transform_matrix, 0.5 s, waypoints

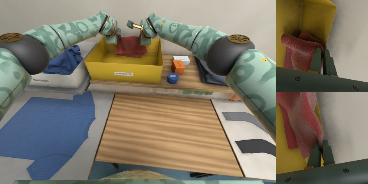R 752 -18 568, 82 20 -54, 55 -4 83, 7. L 768 126 565, 82 -8 -56, 56 -5 83, 7. Base. Head 0 48. Camera 99 0 824, 67 0 -74, 0 -100 0
right matrix: -0.146 0.554 0.820 0.752 0.978 -0.043 0.203 -0.018 0.148 0.831 -0.535 0.568; gripper: 0.007
left matrix: 0.092 0.562 0.822 0.768 0.996 -0.045 -0.080 0.126 -0.008 0.826 -0.564 0.565; gripper: 0.007
base: 0.000 0.000 0.000
head: 0.000 0.838

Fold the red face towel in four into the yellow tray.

right matrix: -0.128 0.632 0.764 0.727 0.977 -0.050 0.206 -0.021 0.168 0.773 -0.611 0.554; gripper: 0.006
left matrix: 0.092 0.636 0.766 0.744 0.996 -0.053 -0.075 0.122 -0.007 0.770 -0.638 0.551; gripper: 0.004
